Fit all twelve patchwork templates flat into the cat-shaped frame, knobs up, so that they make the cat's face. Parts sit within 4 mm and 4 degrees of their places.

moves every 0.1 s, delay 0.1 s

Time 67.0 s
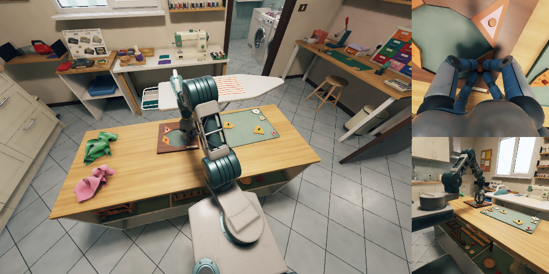C552 R475678392500600500594501465022t500480657i520500657m500521658r480500658e497566342

R521480509500491500500e520492498
R537487516500484500500
R551494523499479500500
R559498526499476500500
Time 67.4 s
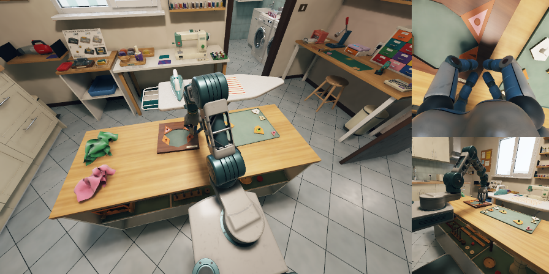C552 R486672396500600501598501481022t500480657i520500657m500521658r479500658e504563341

R563500528500474500500
R564500528500473500500
R564500528500472499500
R564500528500472499500
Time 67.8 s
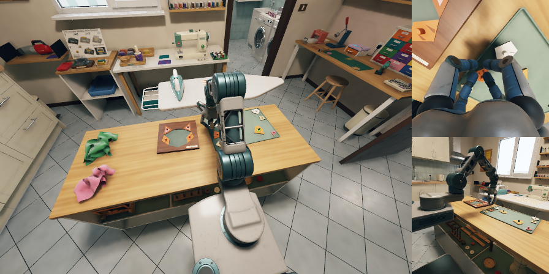C552 R513671408499600500598501519022t500480657i520500657m500521658r479500658e520565348

R562502528500474500500
R558506526500476500500
R546511520501481500500
R529516513501487500500
